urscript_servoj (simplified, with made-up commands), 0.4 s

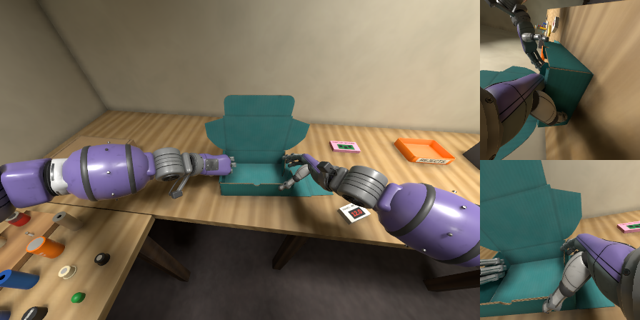R joints 49 61 -45 123 28 -41 97, 499 -146 65, 21 67 -71, 95 -31 -1, 96, tips 15 -16 121, 25 110 122, 3 111 123, -12 104 121. L joints 96 48 -99 105 44 -17 -22, 548 58 31, 67 -9 -74, 4 100 -8, 8, tips 14 -35 125, 21 -58 125, 4 -58 125, -13 -58 122. Torso joints 439. Base. Head 0 46. Camera 163 0 474, 69 0 -72, 0 -100 0
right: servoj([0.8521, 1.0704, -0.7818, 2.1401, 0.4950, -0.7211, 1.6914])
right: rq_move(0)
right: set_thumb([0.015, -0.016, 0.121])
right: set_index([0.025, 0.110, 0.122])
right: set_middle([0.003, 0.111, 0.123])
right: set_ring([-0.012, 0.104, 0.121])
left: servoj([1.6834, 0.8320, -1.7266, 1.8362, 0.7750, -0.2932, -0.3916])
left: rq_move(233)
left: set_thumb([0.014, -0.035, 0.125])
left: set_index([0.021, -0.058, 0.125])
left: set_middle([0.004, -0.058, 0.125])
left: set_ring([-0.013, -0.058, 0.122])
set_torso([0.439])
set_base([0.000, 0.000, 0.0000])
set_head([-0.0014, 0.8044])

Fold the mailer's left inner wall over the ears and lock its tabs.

right: servoj([0.8602, 1.0663, -0.7899, 2.1279, 0.5150, -0.7207, 1.6822])
right: set_thumb([0.015, -0.015, 0.121])
right: set_index([0.022, 0.108, 0.123])
right: set_middle([0.004, 0.110, 0.123])
left: servoj([1.6516, 0.8212, -1.7204, 1.8104, 0.7535, -0.2783, -0.3908])
left: rq_move(255)
left: set_thumb([0.016, -0.044, 0.123])
left: set_index([0.021, -0.055, 0.125])
left: set_middle([0.004, -0.056, 0.125])
left: set_ring([-0.013, -0.057, 0.121])
set_base([0.000, 0.000, -0.0001])
set_head([0.0002, 0.8038])
